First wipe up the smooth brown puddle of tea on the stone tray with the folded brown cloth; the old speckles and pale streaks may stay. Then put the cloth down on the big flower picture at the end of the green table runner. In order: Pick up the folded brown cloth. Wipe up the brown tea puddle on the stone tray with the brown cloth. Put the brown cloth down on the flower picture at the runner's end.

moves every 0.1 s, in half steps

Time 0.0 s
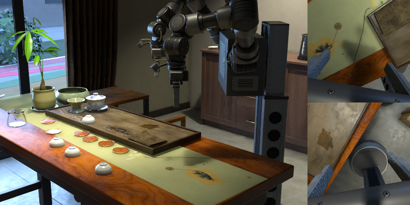C515 R503605778500600500504500600110e543508827 L520609658500600500505500600110e579524644

L500500500500500500460
L495502506501504502460
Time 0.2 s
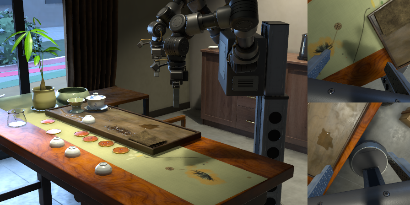C515 R503605778500600500504500600110e543508827 L520609658500600500505500600110e579524644

L487508516502510503460
L475514530503518508500
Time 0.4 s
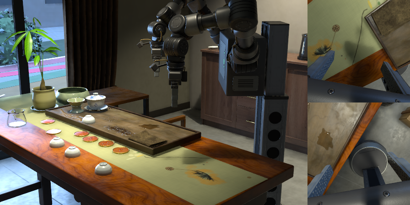C515 R503605778500600500504500600110e543508827 L519610660498600501509499600087e578524643

L464520542505526511471
L458524549506532513500
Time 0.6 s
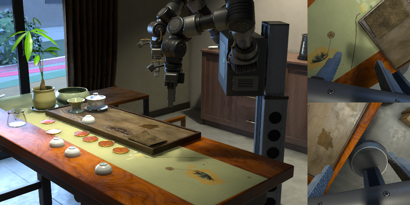C515 R503605778500600500504500600110e543508827 L515612664495600503519498598065e576525643

L455526551506534513500
L455528551505534514500
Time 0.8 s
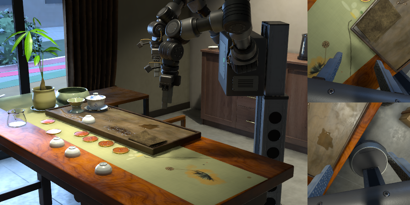C515 R503605778500600500504500600110e543508827 L510615669491599506530497595065e573526644

L455528551505532514500
L456528553508532514500
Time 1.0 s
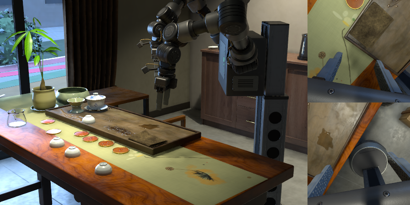C515 R503605778500600500504500600110e543508827 L506618674487599508540497591065e569527644

L458528551508532514500
L457530550508534514500
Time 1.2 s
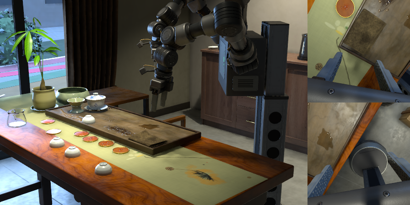C515 R503605778500600500504500600110e543508827 L502621679484598512551497586065e566529644

L458530549505534514500
L462530546506530513500
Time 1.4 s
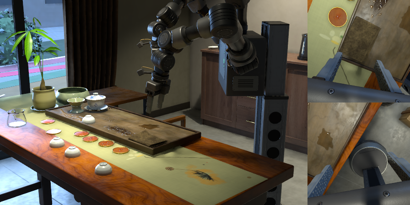C515 R503605778500600500504500600110e543508827 L498624684482597516560498580065e562530645

L469530539505526511500
L476526529504520509500
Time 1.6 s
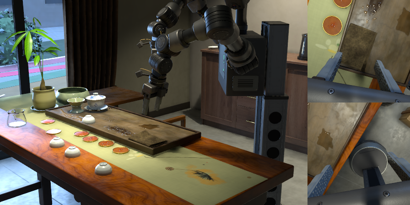C515 R503605778500600500504500600110e543508827 L495627688480596519567499574065e558532646

L482520520503516508500
L489512512503510505500
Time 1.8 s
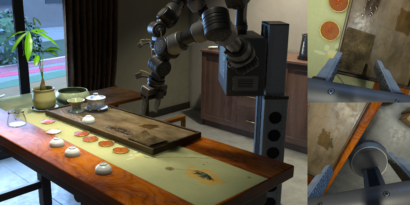C515 R503605778500600500504500600110e543508827 L493629690479595521570500571065e556533646

hold
hold
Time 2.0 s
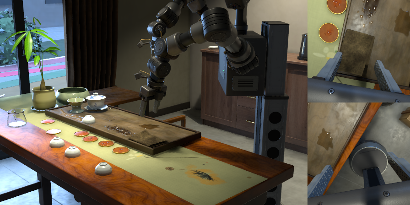C515 R503605778500600500504500600110e543508827 L493629690479595522571500570065e556534646

hold
R501500502 L500502500
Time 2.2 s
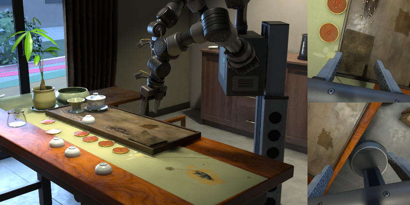C515 R503605778500600500504500600110e543508827 L493629690478595522571500570065e556534646

R501510502e500510500 L500510500e500512500
R500526500e500526500 L500526500e502528499
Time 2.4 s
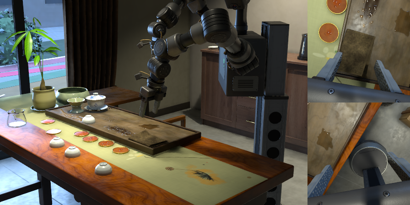C515 R503606778500600500504500600110e543508827 L493630690478595522571500570065e556535646

R500544500e499542498 L500544500e500542500
R500554500e497550500 L500556500e497550500
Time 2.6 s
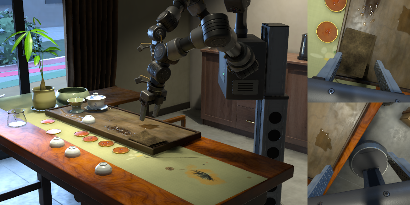C515 R503611778500600500504500600110e543512827 L493635690479595522571500570065e555539646

R500556500e496552501 L500556500e497552500
R500552500e497550500 L501552502e499550498
